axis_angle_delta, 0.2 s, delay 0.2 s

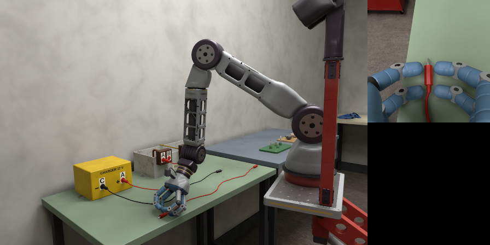R 682 259 14, 13 68 -72, 98 -19 0, 14, tips 18 -15 131, 18 15 131, -18 15 131, -18 -15 130. Base. Camera 127 1049 481, 50 -85 -15, -86 -50 -3

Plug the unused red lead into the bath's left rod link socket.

position: 0.0 0.0 0.0; gripper: 0.1; thumb: 0.0 0.5 0.0; index: 0.0 -0.8 0.0; middle: 0.0 -0.8 0.0; ring: 0.0 0.8 0.0
base: 0.0 0.0 0.0
